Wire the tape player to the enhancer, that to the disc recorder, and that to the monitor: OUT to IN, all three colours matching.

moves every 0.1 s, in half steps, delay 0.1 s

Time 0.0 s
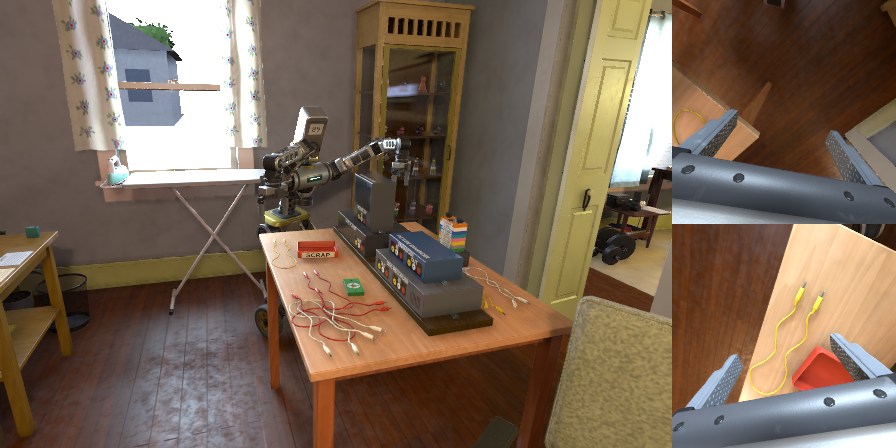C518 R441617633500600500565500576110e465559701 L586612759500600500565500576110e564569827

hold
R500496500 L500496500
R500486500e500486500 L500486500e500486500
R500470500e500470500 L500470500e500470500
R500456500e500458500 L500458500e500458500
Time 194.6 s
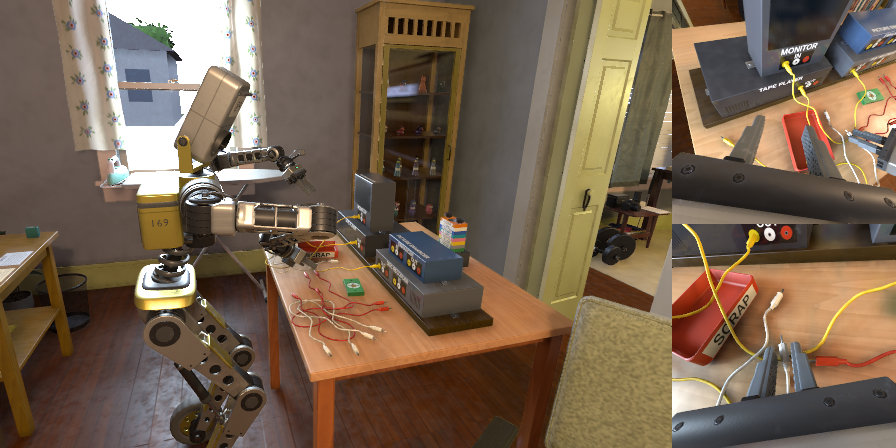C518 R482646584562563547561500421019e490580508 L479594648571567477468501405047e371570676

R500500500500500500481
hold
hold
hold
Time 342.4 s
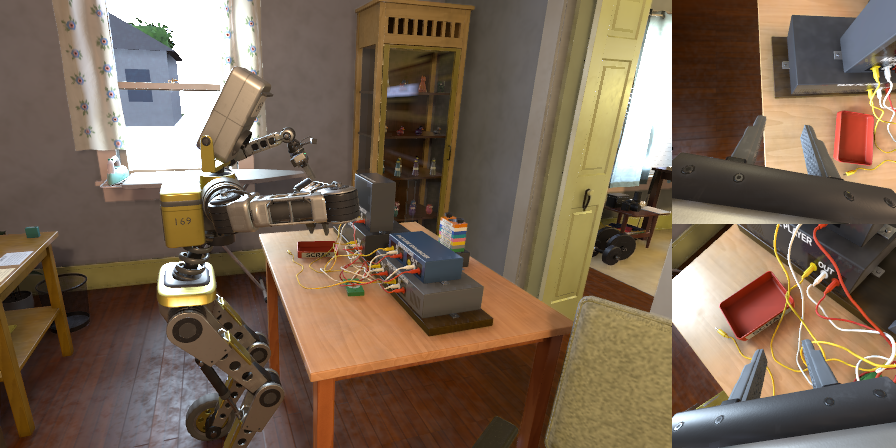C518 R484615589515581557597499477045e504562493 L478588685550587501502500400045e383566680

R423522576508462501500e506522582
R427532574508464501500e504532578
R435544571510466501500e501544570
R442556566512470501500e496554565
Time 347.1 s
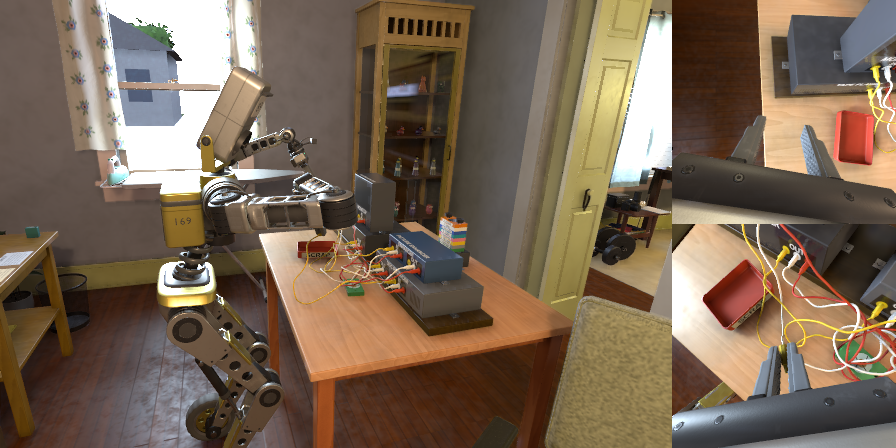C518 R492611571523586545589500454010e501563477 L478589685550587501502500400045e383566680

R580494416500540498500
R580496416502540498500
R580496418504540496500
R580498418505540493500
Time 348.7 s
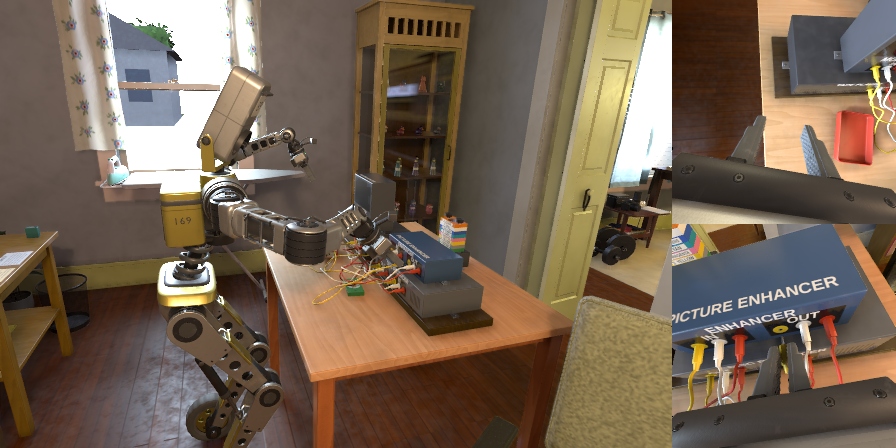C518 R550618528568570522530501405010e484573450 L478589685550587501502500400045e383566680

hold
R500500500498500500490
R502498500498500502500
R506496503496502504500
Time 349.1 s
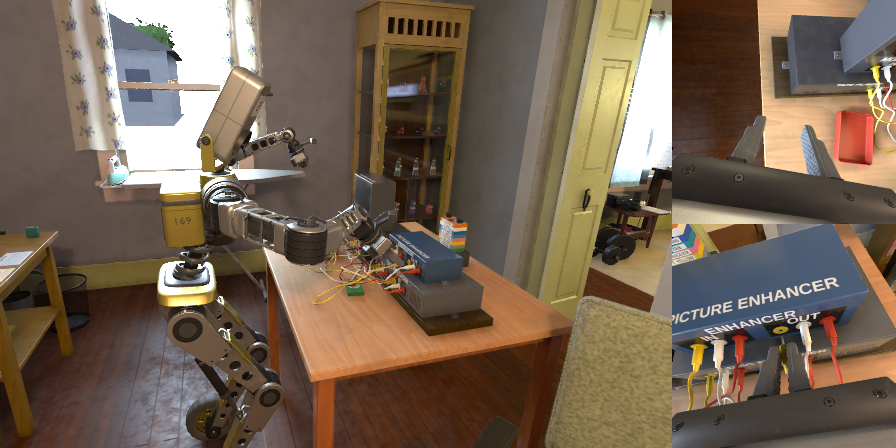C518 R550618528567571522530500405010e484573450 L478589685550587501502500400045e383566680

R508498503498502504500
R510500503
R510500503
R510500503
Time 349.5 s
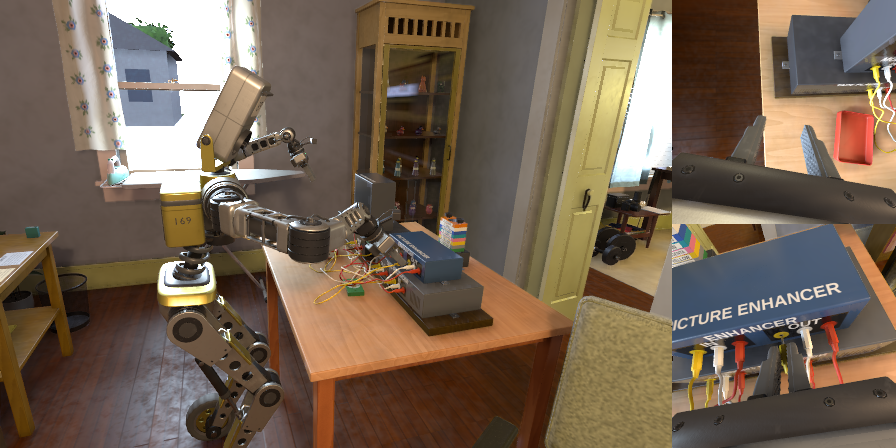C518 R552618529566572520529500404010e486573452 L478589685550587501502500400045e383566680

R512500503
R514500503
R512500503
R512500503e507492507 Le502500500
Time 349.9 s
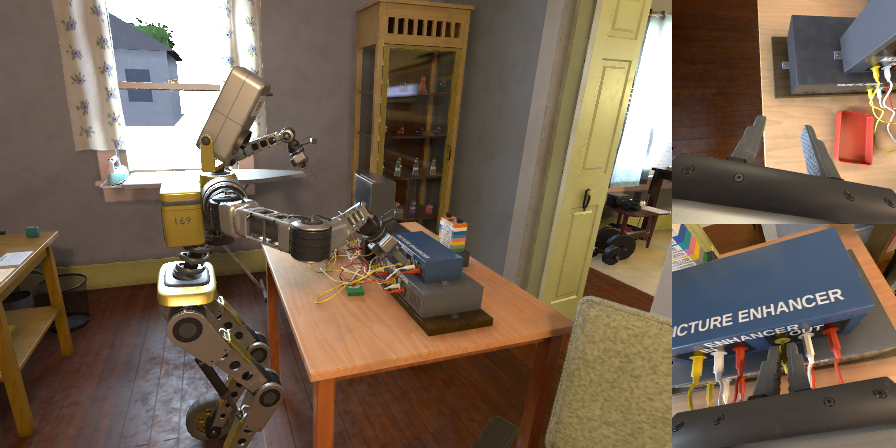C518 R553617529566573520530500404010e487573453 L478588685550587501502500400045e383566680

R517500504
R519500504500500498500
R519500504
R519500504
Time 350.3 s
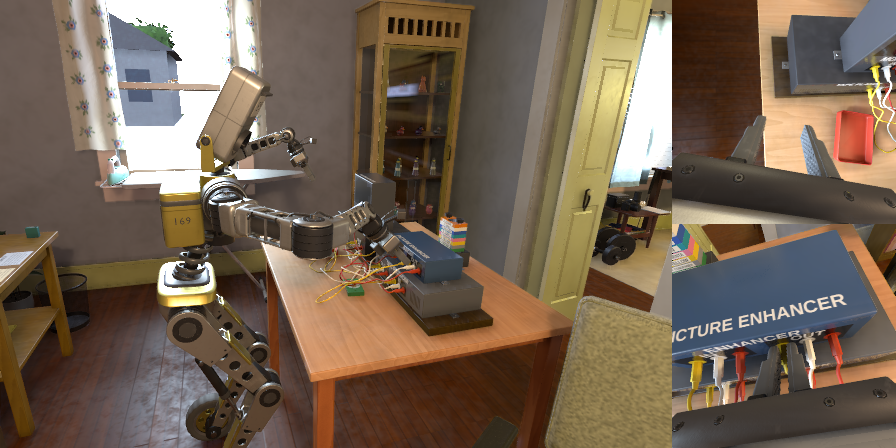C518 R555617530565573520530500404010e488572454 L478588684550586501502500400045e383566680

R520500504
hold
R517500504
R512500503
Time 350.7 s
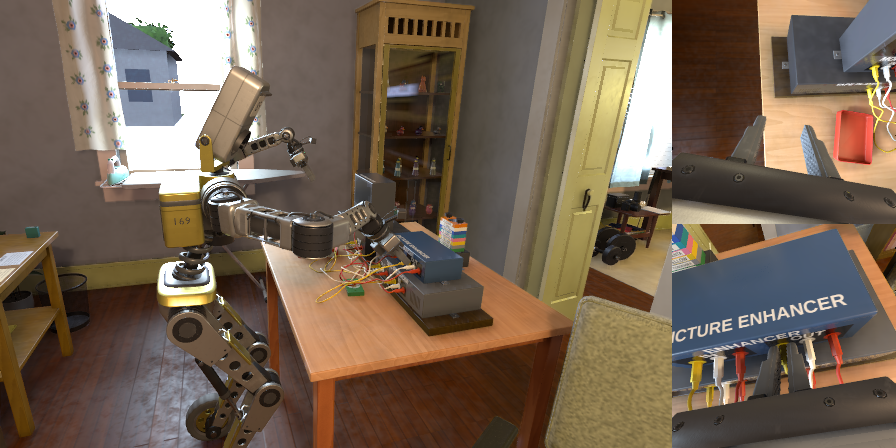C518 R555617530565574520529500404010e488572454 L478588684550586501502500400045e383566680

R510500501
R506500501
R502500500
R500500498
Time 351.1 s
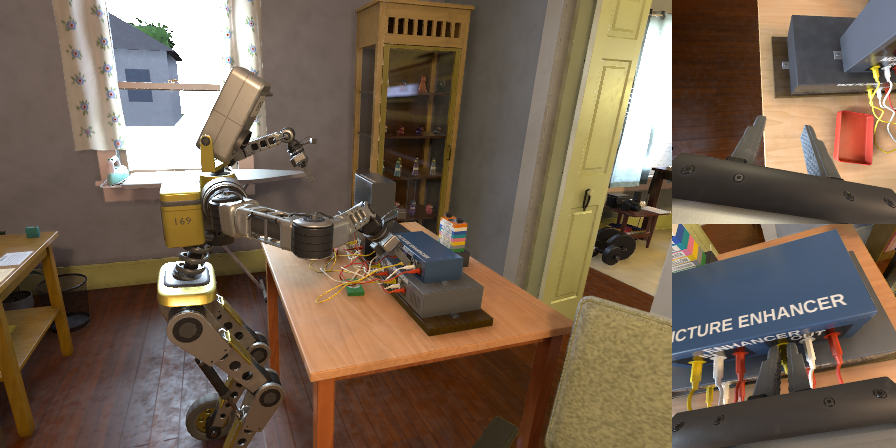C518 R555618530565573520529500404010e488572454 L478588685550587501502500400045e383566680

R498500498
hold
hold
R498500498500500500510
hold
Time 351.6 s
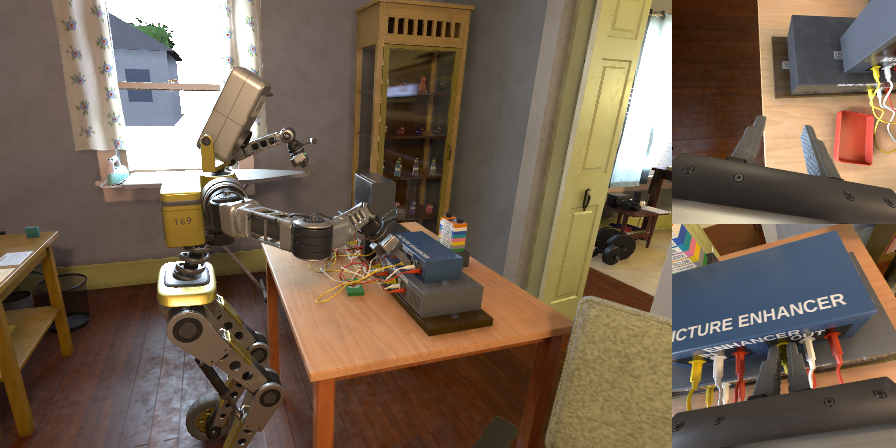C518 R555618530566572521530500405010e487572453 L478589685550587501502500400045e383566680

hold
hold
hold
hold
R490488497
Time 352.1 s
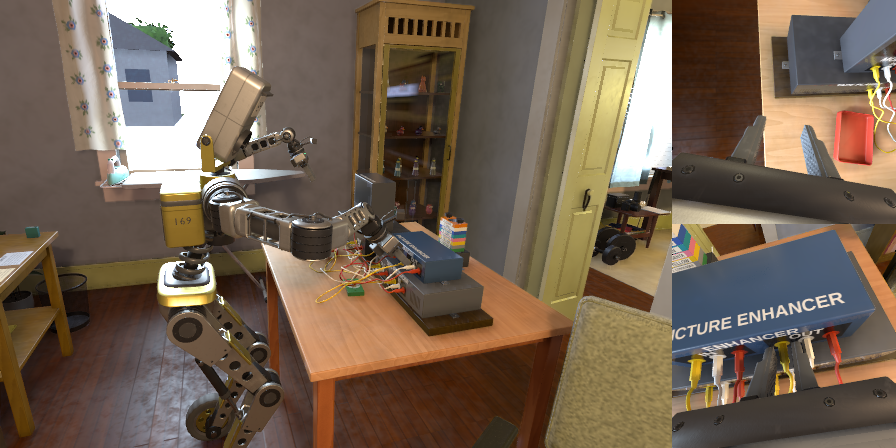C518 R554618529566572520530500404020e487572453 L478589685550587501502500400045e383566680

R477474494500500500503
R465460491
R457452488498498502511
R450442487497496506500
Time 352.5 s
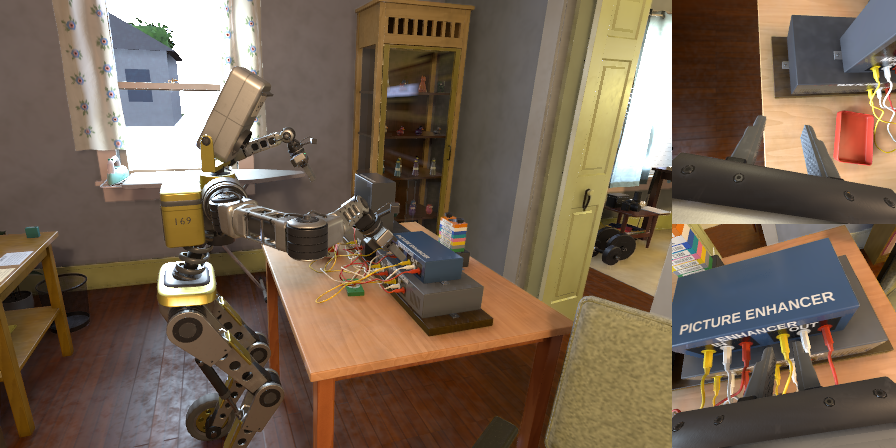C518 R549611528566572520530500405033e485571451 L478589685550587501502500400045e383566680

R444436487497494510521
R441430490495490515500
R441426490494486517519
R443426490494484517500
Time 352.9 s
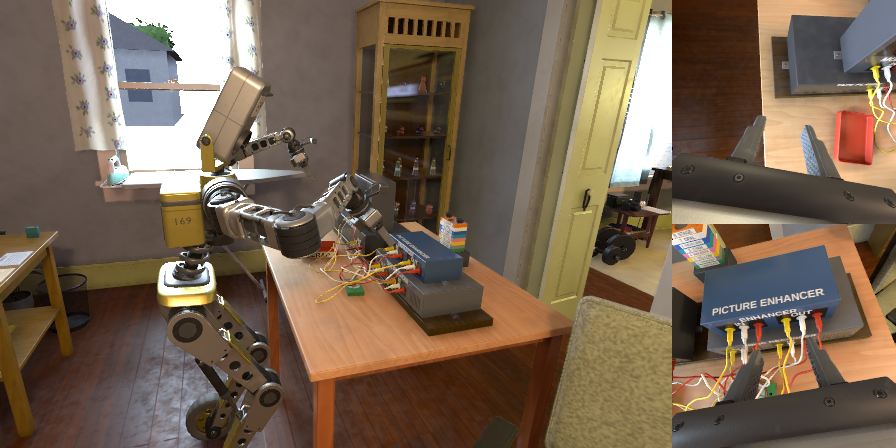C518 R536595525557579522537499407073e480566446 L478589685550587501502500400045e383566680

R447432491494486517507
R459448494495490513500e496474502
R474466497497492508500
R488482497
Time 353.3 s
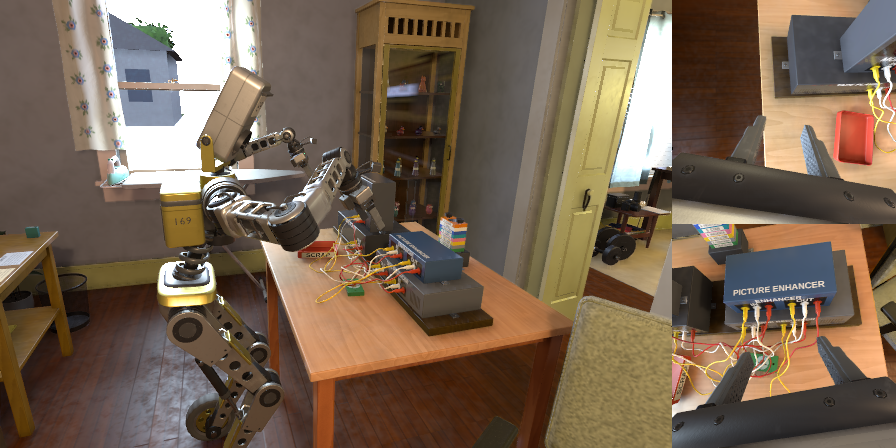C518 R527584523549584524544500410080e479562446 L478589685550587501502500400045e383566680

R496494498498500502500
hold
hold
hold
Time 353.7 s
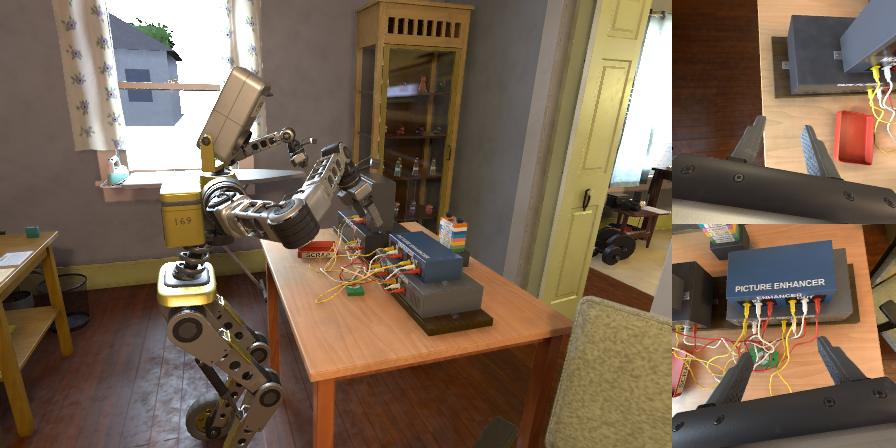C518 R526583523548585523544499410080e479561446 L478589685550587501502500400045e383566680

hold
R502500500
hold
R502502502
hold
R500500500
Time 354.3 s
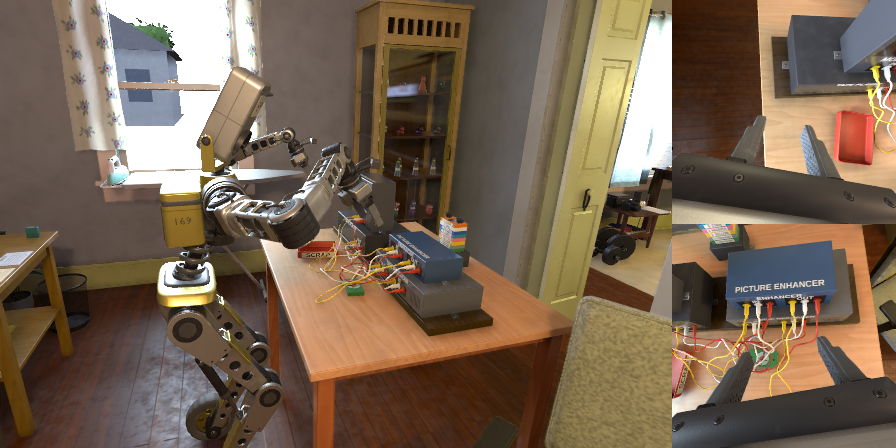C518 R526583523548585523544499410080e479561446 L478589685550587501502500400045e383566680

hold
hold
hold
hold
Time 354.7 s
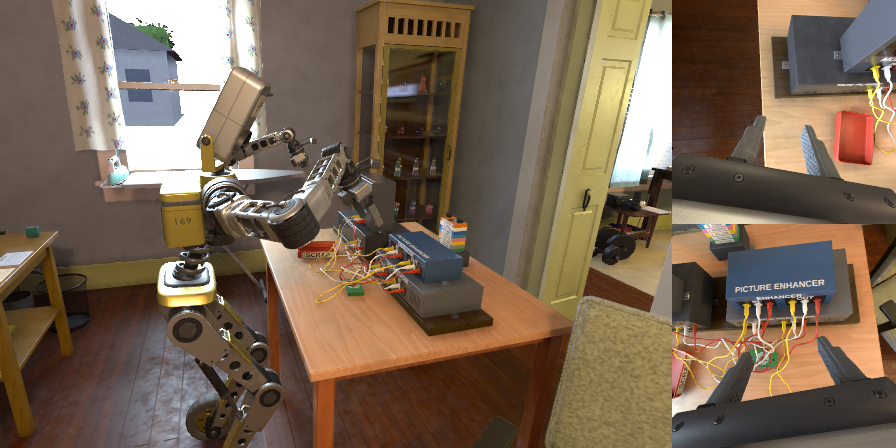C518 R526583523548585523544499410080e479561446 L478589685550587501502500400045e383566680

hold
hold
hold
hold
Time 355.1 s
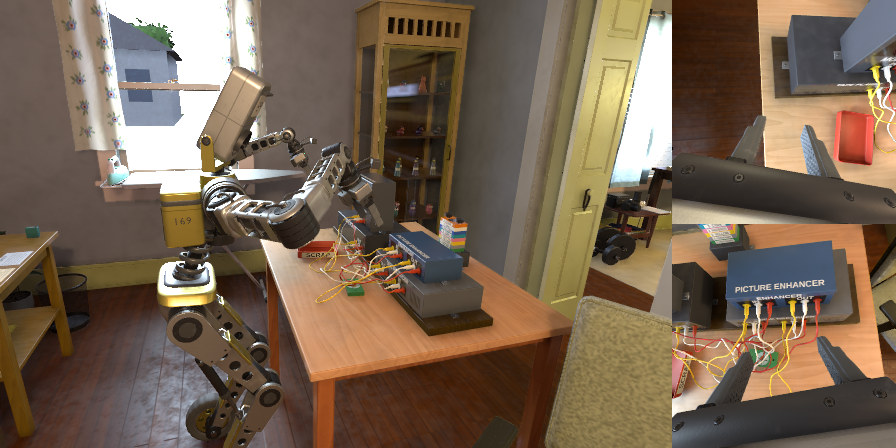C518 R526583523548585523544499410080e479561446 L478589685550587501502500400045e383566680

done
